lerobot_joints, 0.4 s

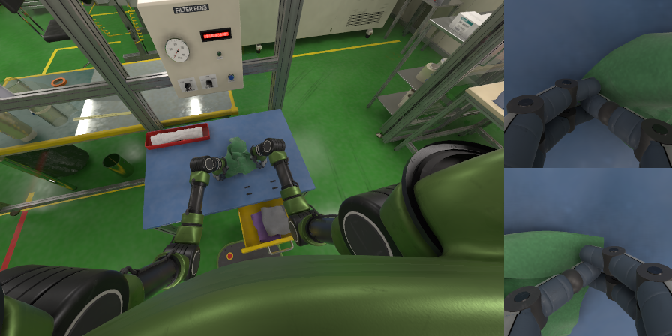R joints -2 4 93 29 -68 132, 538 -157 816, 0 0 -100, -69 -72 0, 0, tips 0 2 142, 12 2 145, -12 3 145. L joints -17 4 93 25 -64 140, 513 46 815, 0 0 -100, 60 -80 0, 0, tips 0 2 142, 12 1 144, -12 1 144. Torso joints 667. Base. Camera 94 -15 1654, 45 -11 -88, -23 -97 0
{"right_j1.pos": -1.9, "right_j2.pos": 3.9, "right_j3.pos": 92.6, "right_j4.pos": 28.7, "right_j5.pos": -68.0, "right_j6.pos": 131.6, "right_grip.pos": 0, "right_thumb_x.pos": 0.0, "right_thumb_y.pos": 1.8, "right_thumb_z.pos": 141.8, "right_index_x.pos": 11.5, "right_index_y.pos": 1.9, "right_index_z.pos": 144.8, "right_middle_x.pos": -11.5, "right_middle_y.pos": 3.4, "right_middle_z.pos": 145.1, "left_j1.pos": -16.9, "left_j2.pos": 3.7, "left_j3.pos": 92.7, "left_j4.pos": 24.8, "left_j5.pos": -64.3, "left_j6.pos": 139.6, "left_grip.pos": 0, "left_thumb_x.pos": 0.0, "left_thumb_y.pos": 2.3, "left_thumb_z.pos": 142.3, "left_index_x.pos": 11.5, "left_index_y.pos": 1.2, "left_index_z.pos": 144.3, "left_middle_x.pos": -11.5, "left_middle_y.pos": 1.1, "left_middle_z.pos": 144.3, "t1.pos": 667.4, "forward.pos": 0.0, "left.pos": 0.0, "turn_left.pos": 0.0}

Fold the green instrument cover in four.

{"right_j1.pos": -1.5, "right_j2.pos": 2.6, "right_j3.pos": 93.9, "right_j4.pos": 28.6, "right_j5.pos": -68.3, "right_j6.pos": 132.2, "right_grip.pos": 0, "right_thumb_x.pos": 0.0, "right_thumb_y.pos": 17.0, "right_thumb_z.pos": 131.9, "right_index_x.pos": 11.5, "right_index_y.pos": -11.9, "right_index_z.pos": 137.8, "right_middle_x.pos": -11.5, "right_middle_y.pos": -10.1, "right_middle_z.pos": 138.5, "left_j1.pos": -14.8, "left_j2.pos": 2.1, "left_j3.pos": 94.2, "left_j4.pos": 26.0, "left_j5.pos": -65.4, "left_j6.pos": 137.3, "left_grip.pos": 0, "left_thumb_x.pos": 0.0, "left_thumb_y.pos": -17.0, "left_thumb_z.pos": 129.9, "left_index_x.pos": 11.5, "left_index_y.pos": 16.9, "left_index_z.pos": 135.5, "left_middle_x.pos": -11.5, "left_middle_y.pos": 16.9, "left_middle_z.pos": 135.5, "t1.pos": 666.9, "forward.pos": -0.1, "left.pos": -0.1, "turn_left.pos": 0.0}
